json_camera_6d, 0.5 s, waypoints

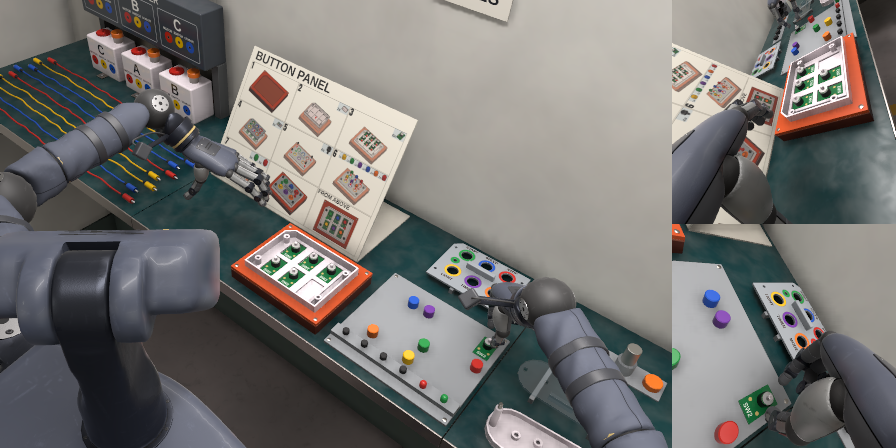R 270 184 1065, -7 74 66, 6 -66 75, 15, tips 15 26 124, 15 67 125, 6 44 74, -10 41 66, -21 39 59. L -216 -43 1225, 10 77 62, -96 -7 25, 96, tips 16 33 110, 21 -126 110, 4 -127 112, -12 -128 108, -30 -122 87. Camera 1724, 6 -75 -66
{"right": {"position": [0.270, 0.184, 1.065], "rotation": [-0.996, -0.094, 0.004, 0.065, -0.661, 0.747], "gripper": 0.015, "thumb": [0.015, 0.026, 0.124], "index": [0.015, 0.067, 0.125], "middle": [0.006, 0.044, 0.074], "ring": [-0.010, 0.041, 0.066], "little": [-0.021, 0.039, 0.059]}, "left": {"position": [-0.216, -0.043, 1.225], "rotation": [-0.242, 0.629, -0.739, -0.965, -0.074, 0.252], "gripper": 0.096, "thumb": [0.016, 0.033, 0.110], "index": [0.021, -0.126, 0.110], "middle": [0.004, -0.127, 0.112], "ring": [-0.012, -0.128, 0.108], "little": [-0.030, -0.122, 0.087]}}

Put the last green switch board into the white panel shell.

{"right": {"position": [0.268, 0.203, 1.084], "rotation": [-0.996, -0.093, 0.003, 0.064, -0.661, 0.747], "gripper": 0.007, "thumb": [0.015, 0.031, 0.124], "index": [0.015, 0.061, 0.125], "middle": [0.006, 0.044, 0.074], "ring": [-0.010, 0.041, 0.066], "little": [-0.022, 0.039, 0.059]}, "left": {"position": [-0.216, -0.043, 1.225], "rotation": [-0.242, 0.629, -0.739, -0.965, -0.074, 0.252], "gripper": 0.096, "thumb": [0.016, 0.033, 0.110], "index": [0.021, -0.126, 0.110], "middle": [0.004, -0.127, 0.112], "ring": [-0.012, -0.128, 0.108], "little": [-0.030, -0.122, 0.087]}}
